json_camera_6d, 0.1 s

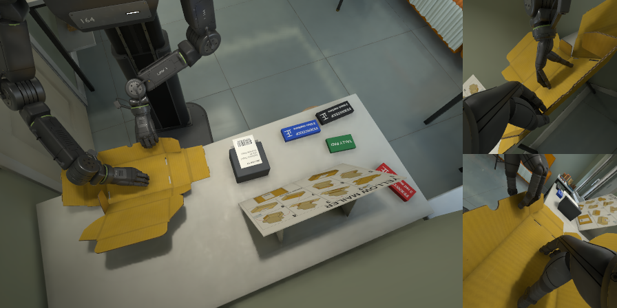R -355 92 1005, -4 40 92, 98 -16 12, 81, tips 13 -11 103, 17 85 105, 4 88 104, -11 90 102, -23 88 86. L -308 -38 1028, 5 60 80, -21 -77 60, 5, tips 13 -30 105, 17 -50 106, 3 -47 106, -11 -44 102, -23 -44 92. Base. Camera 1740, 0 -39 -92
{"right": {"position": [-0.355, 0.092, 1.005], "rotation": [-0.198, -0.903, 0.382, 0.979, -0.165, 0.117], "gripper": 0.081, "thumb": [0.013, -0.011, 0.103], "index": [0.017, 0.085, 0.105], "middle": [0.004, 0.088, 0.104], "ring": [-0.011, 0.090, 0.102], "little": [-0.023, 0.088, 0.086]}, "left": {"position": [-0.308, -0.038, 1.028], "rotation": [-0.976, 0.201, -0.088, -0.213, -0.774, 0.597], "gripper": 0.005, "thumb": [0.013, -0.030, 0.105], "index": [0.017, -0.050, 0.106], "middle": [0.003, -0.047, 0.106], "ring": [-0.011, -0.044, 0.102], "little": [-0.023, -0.044, 0.092]}, "base": [0.000, 0.000, 0.000]}

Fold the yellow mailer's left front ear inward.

{"right": {"position": [-0.357, 0.096, 1.020], "rotation": [-0.197, -0.905, 0.378, 0.979, -0.160, 0.127], "gripper": 0.081, "thumb": [0.013, -0.011, 0.104], "index": [0.017, 0.089, 0.104], "middle": [0.003, 0.090, 0.105], "ring": [-0.011, 0.091, 0.102], "little": [-0.023, 0.088, 0.086]}, "left": {"position": [-0.308, -0.039, 1.030], "rotation": [-0.975, 0.205, -0.088, -0.217, -0.774, 0.595], "gripper": 0.000, "thumb": [0.013, -0.032, 0.104], "index": [0.017, -0.044, 0.105], "middle": [0.003, -0.048, 0.105], "ring": [-0.011, -0.042, 0.102], "little": [-0.023, -0.043, 0.092]}, "base": [0.000, 0.000, 0.001]}
